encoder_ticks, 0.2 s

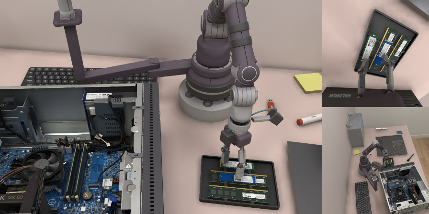R joints 14 39 15 117 11 19 63, 257 -19 38, 11 -2 -99, 93 35 9, 38. Camera 699 -255 649, -73 12 -67, 17 98 -1
2206,2493,2213,3374,2168,2260,2760,38

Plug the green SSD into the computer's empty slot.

2131,2463,2200,3474,2197,2132,2542,78
